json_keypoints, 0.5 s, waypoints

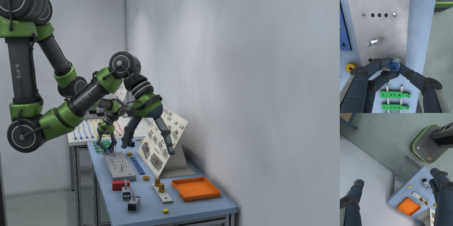R 401 -360 1147, 0 0 -100, -70 71 0, 126, tips 0 -75 146, 12 74 147, -12 74 147. L 391 564 858, 2 0 -100, -100 8 -2, 3, tips 0 11 143, 12 -18 148, -12 -1 143. Base. Camera 175 -1329 1453, 28 94 -21, 96 -29 0
{"right": {"points": [400.7, -360.1, 1267.4, 452.1, -411.8, 1147.3, 349.1, -308.2, 1147.4], "thumb": [0.0, -74.9, 145.6], "index": [11.5, 73.7, 146.7], "middle": [-11.5, 73.7, 146.7]}, "left": {"points": [388.3, 564.5, 978.1, 379.8, 565.2, 857.8, 402.7, 563.4, 858.4], "thumb": [0.0, 10.9, 142.8], "index": [11.5, -17.8, 147.6], "middle": [-11.5, -0.7, 143.0]}, "base": [0.0, 0.0, 0.000]}

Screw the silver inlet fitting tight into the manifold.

{"right": {"points": [400.5, -359.7, 1267.5, 452.3, -411.5, 1147.5, 349.2, -307.9, 1147.4], "thumb": [0.0, -74.8, 145.6], "index": [11.5, 73.6, 146.8], "middle": [-11.5, 73.6, 146.8]}, "left": {"points": [393.1, 559.1, 978.4, 377.1, 558.2, 858.5, 407.8, 561.3, 858.3], "thumb": [0.0, 15.3, 142.6], "index": [11.5, -23.1, 147.5], "middle": [-11.5, -5.3, 142.8]}, "base": [0.0, 0.2, 0.000]}
